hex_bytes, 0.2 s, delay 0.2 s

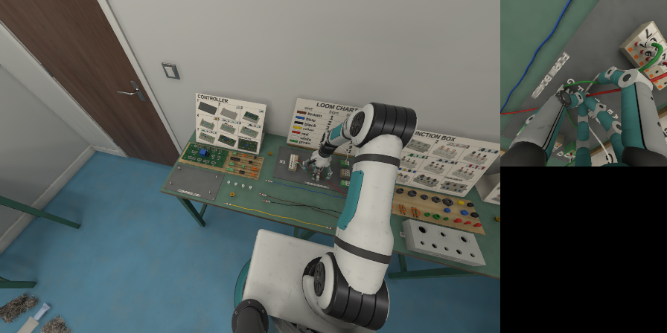R 363 857 544, 0 100 0, 45 0 90, 2, tips 0 -8 147, 47 -15 146, 7 6 147, -7 7 148, -73 -24 147. Base. Camera 1760, 0 83 55, 100 0 0

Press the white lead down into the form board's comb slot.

7F87E98598107F9727FF48008008008008008008008008008008008007F3808800800800800
